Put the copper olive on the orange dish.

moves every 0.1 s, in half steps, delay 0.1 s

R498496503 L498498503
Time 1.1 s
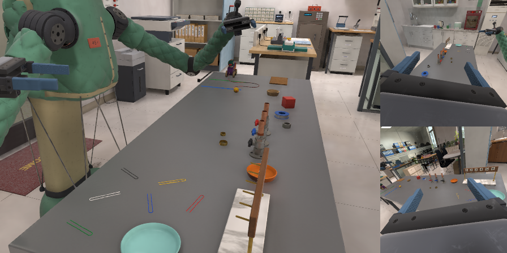C522 R438535401598507517517502402110e328622457 L554522569498507400402521504110e508590716

R500496504
R502496504
R507498507499502502500
R514500511501504503500
R529506518500506504500
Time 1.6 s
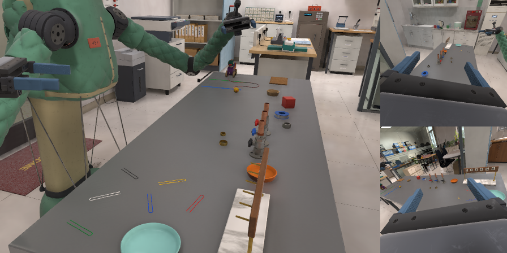C522 R439535402598508517517502401110e328622457 L554522569498507400402521504110e508590716

R544512524500510507500
R560516532501512510500
R574518541501516513491
R582522546502518516500
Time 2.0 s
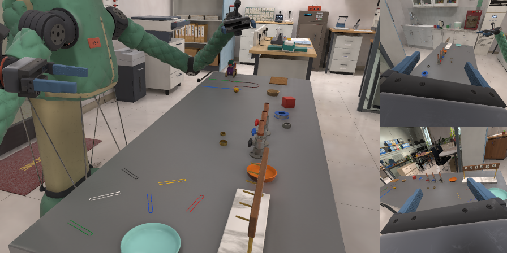C522 R450538407599513510509503400110e327620455 L554522569498507400402521504110e508590716

R587524549502520516483
R593526551502520516500e521472464
R593526551502520516492e533472460
R593526551501520517500e547468454
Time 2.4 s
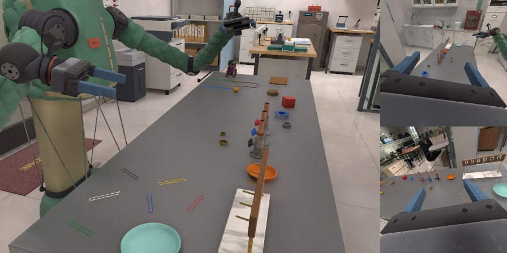C522 R469544416597524497495505400085e330615448 L554522569498507400402521504110e508590716

R592524553501520517493
R590526549502520516500
R591526547502522516492
R594528546501522517500
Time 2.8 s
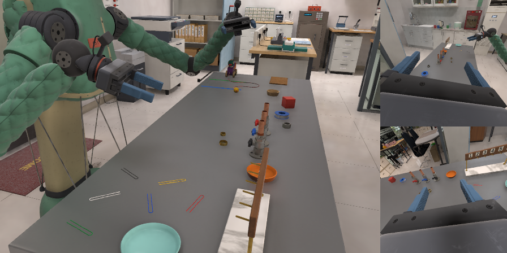C522 R489550425592535484480505402070e343609439 L554522569498507400402521504110e508590716

R595528545501520517492
R594532542504520517500
R594532539504520517500e635506501
R596534536501520517500e641512515
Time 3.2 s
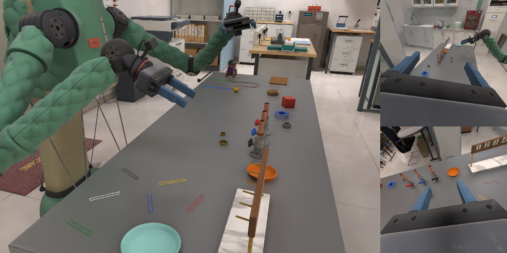C522 R509558434584546471466504406062e366607435 L554522569498507400402521504110e508590716

R594536532501520517500 L498496503
R588534526501516513500
R578532519502510508497
R563528512500506504497
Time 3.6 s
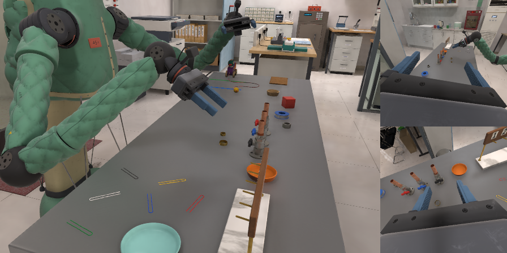C522 R528566439574555462454500411062e390609440 L554522569498507400402521504110e508590716

R549522508499502502497
R536514504
R524508504
R513504501
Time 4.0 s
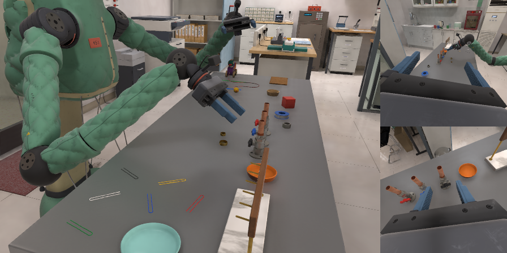C522 R538570440573556460452500412059e397610442 L554522570498507400402521504110e508589716

hold
R500498500
hold
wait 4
R496492502
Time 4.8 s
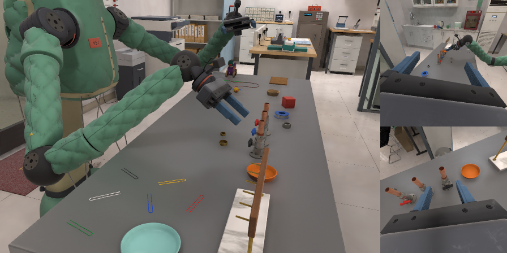C522 R540571440573556460452500412059e397610443 L554522570498507400402521504110e508589716

hold
hold
hold
hold
Re496478481
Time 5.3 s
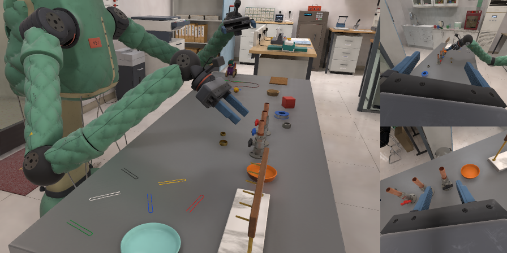C522 R540571440573556460452500412059e397610443 L554522570498507400402521504110e508589716

Re485452457
Re480438446
R497496501e483436449
Re484434451
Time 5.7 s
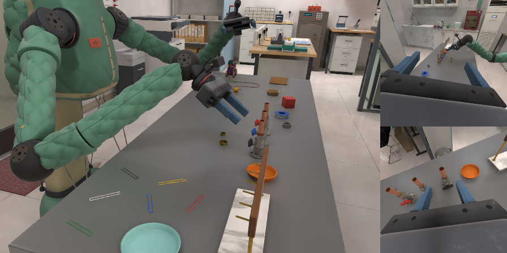C522 R540571440573556460452499412059e393599432 L554522570498507400402521504110e508590716

Re488434456
Re489436462
Re492436464
Re495438468
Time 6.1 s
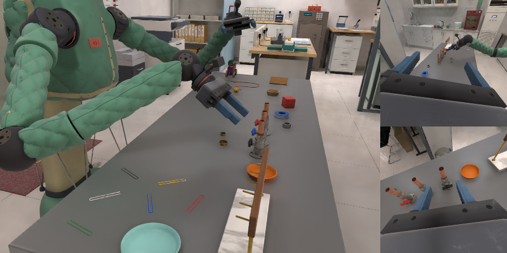C522 R540571440573556460452499412059e388584423 L554522569498507400402521504110e508590716

Re497440472
Re500454481
hold
hold
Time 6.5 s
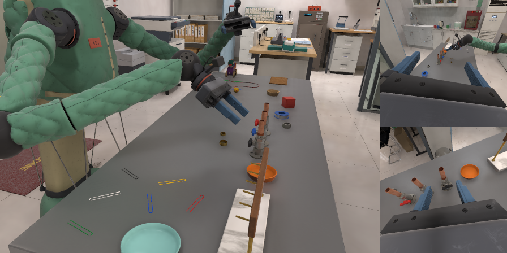C522 R540571440573556460452500412059e386574418 L554522569498507400402521504110e508590716

hold
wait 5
R500496504
hold
hold
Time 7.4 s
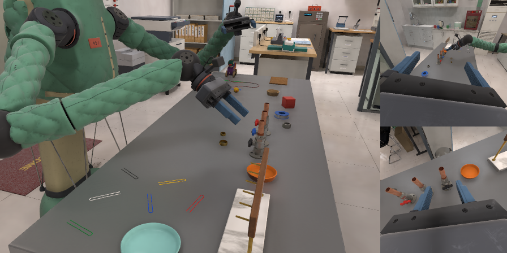C522 R540571440573556461453500412059e387575419 L554522569498507400402521504110e508590716

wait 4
R500496500
R504498498500502500495
R513502494
R524506489500500500481
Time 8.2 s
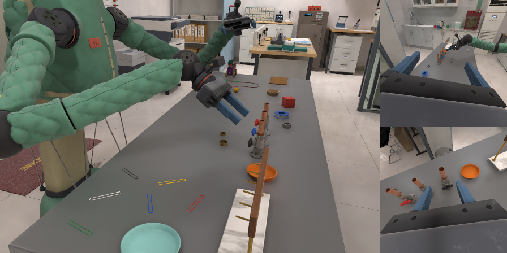C522 R540571440572556460452500412059e388575419 L554522569498507400402521504110e508590716

R532510483
R537514479500500500490
R535514480
R530514483
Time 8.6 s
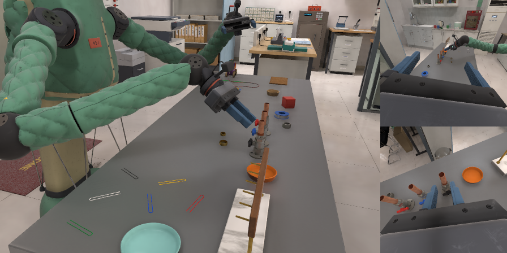C522 R548574436572557460452500412030e393577421 L554522569498507400402521504110e508590716

R521510490
R514506493
R508502495
R506502499
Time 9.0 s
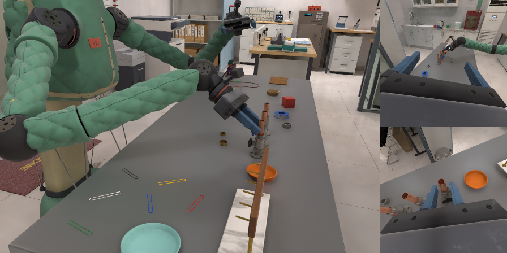C522 R552577433572557460452500412030e395579422 L554522569498507400402521504110e508589716

hold
hold
R498494503500500500477
hold
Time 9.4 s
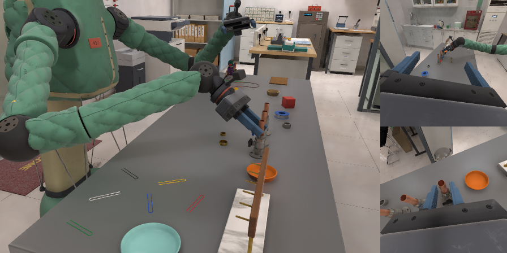C522 R552577433572557460452500412030e395579422 L554522569498507400402521504110e508590716

R499496502
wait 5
R499496502
R499492502
R499488502
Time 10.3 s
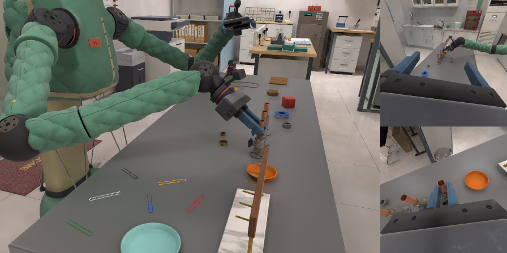C522 R552577433572557460452500412016e395579422 L554522569498507400402521504110e508590716

R499482502
R499476502
R499472502
R499472502
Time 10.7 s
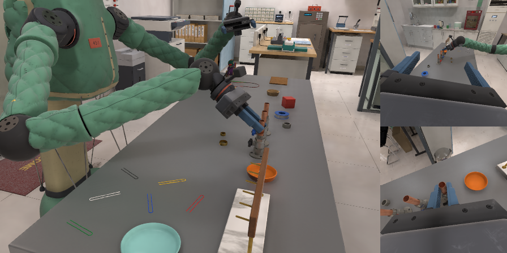C522 R552574433572557460452500412016e396578422 L554522569498507400402521504110e508590716

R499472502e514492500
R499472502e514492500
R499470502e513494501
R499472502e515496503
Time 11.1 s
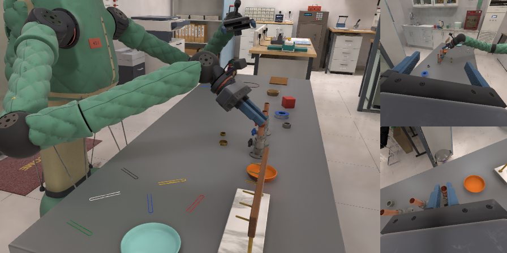C522 R552569433572557460452500412016e397575421 L554522569498507400402521504110e508590716

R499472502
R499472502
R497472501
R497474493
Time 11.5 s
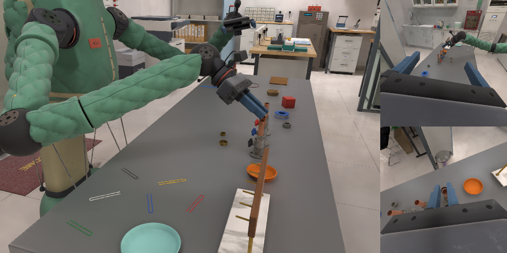C522 R552564433572557460452500412016e398573421 L554522569498507400402521504110e508590716

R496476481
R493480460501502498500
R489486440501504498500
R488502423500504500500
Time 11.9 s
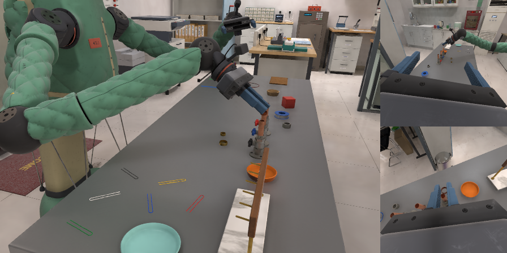C522 R552560427572556460451501413016e396571419 L554522569498507400402521504110e508590716

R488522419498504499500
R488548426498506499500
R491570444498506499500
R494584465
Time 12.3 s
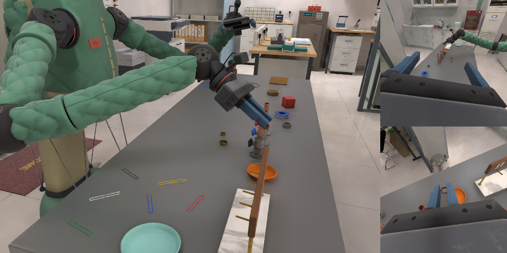C522 R549568411571556457448500414016e389572418 L554522569498507400402521504110e508590716

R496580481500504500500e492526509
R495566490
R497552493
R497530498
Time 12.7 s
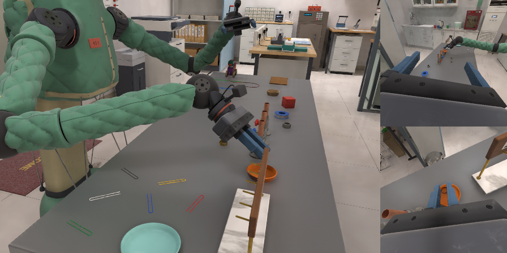C522 R549584406570556456446500416016e386576419 L554522569498507400402521504110e508590716

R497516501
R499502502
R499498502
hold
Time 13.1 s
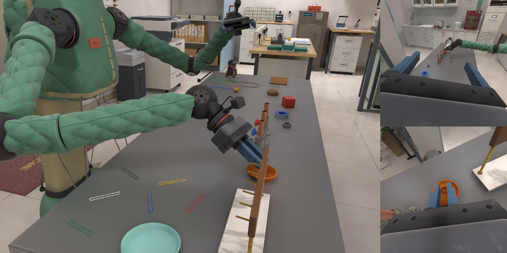C522 R548588406570556456446500416016e386577419 L554522569498507400402521504110e508590716

hold
R499500502
R501506503
R500510504
